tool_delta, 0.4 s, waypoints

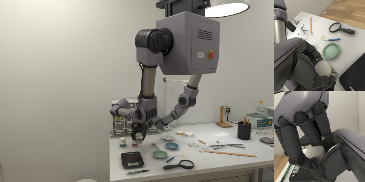R 1 469 1107, -8 56 -82, -100 -7 4, 38, tips 14 19 124, 23 71 125, 5 74 126, -12 43 56, -28 40 51. L 1 435 1107, -1 100 0, -100 -1 4, 37, tips 17 -20 124, 23 -73 126, 5 -72 125, -12 -43 55, -28 -40 51. Base. Camera 1332, 0 13 99, 100 3 0

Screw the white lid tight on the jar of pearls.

R502500499503500498485t505536488i498481495m500480493r500500500l500500500 L500500502501500507485t500468490i498521494m500515495r500501501l500499500 B500500500
